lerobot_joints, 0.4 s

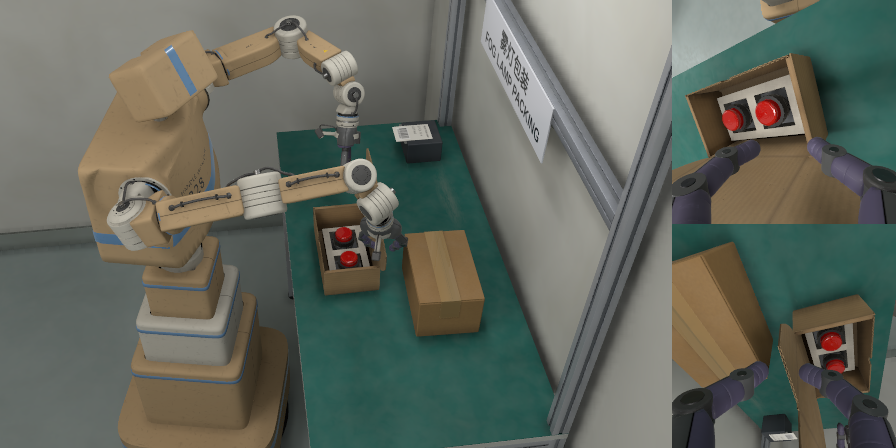R joints 112 1 -130 32 -63 61 -39, 563 -145 1039, 7 38 -92, -99 12 -2, 26, tips 0 -22 146, 0 21 147. L joints 104 35 -100 89 -65 25 59, 445 165 973, -1 -44 -90, 3 90 -44, 41, tips 0 29 146, 0 -28 146. Torso joints 486. Base. Camera 576 -1431 2340, -7 72 -69, 100 9 -1
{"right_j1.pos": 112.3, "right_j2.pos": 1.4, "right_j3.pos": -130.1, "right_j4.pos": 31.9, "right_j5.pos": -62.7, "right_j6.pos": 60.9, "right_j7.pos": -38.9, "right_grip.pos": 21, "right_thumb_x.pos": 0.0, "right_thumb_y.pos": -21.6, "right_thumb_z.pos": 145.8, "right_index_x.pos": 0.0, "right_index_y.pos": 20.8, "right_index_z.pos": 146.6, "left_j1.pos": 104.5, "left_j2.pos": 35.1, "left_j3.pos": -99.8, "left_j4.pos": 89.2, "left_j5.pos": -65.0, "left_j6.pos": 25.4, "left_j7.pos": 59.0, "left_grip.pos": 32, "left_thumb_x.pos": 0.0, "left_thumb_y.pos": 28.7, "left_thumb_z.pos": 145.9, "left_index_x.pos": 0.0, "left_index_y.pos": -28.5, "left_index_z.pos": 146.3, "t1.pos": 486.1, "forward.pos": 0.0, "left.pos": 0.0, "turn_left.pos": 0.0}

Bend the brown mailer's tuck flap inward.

{"right_j1.pos": 112.4, "right_j2.pos": 1.3, "right_j3.pos": -130.3, "right_j4.pos": 31.9, "right_j5.pos": -62.6, "right_j6.pos": 61.1, "right_j7.pos": -38.8, "right_grip.pos": 21, "right_thumb_x.pos": 0.0, "right_thumb_y.pos": -21.1, "right_thumb_z.pos": 145.7, "right_index_x.pos": 0.0, "right_index_y.pos": 21.3, "right_index_z.pos": 146.7, "left_j1.pos": 102.0, "left_j2.pos": 42.7, "left_j3.pos": -97.1, "left_j4.pos": 70.7, "left_j5.pos": -68.1, "left_j6.pos": 49.4, "left_j7.pos": 61.6, "left_grip.pos": 15, "left_thumb_x.pos": 0.0, "left_thumb_y.pos": 17.1, "left_thumb_z.pos": 143.9, "left_index_x.pos": 0.0, "left_index_y.pos": -12.8, "left_index_z.pos": 143.2, "t1.pos": 485.3, "forward.pos": -0.1, "left.pos": 0.1, "turn_left.pos": 0.0}
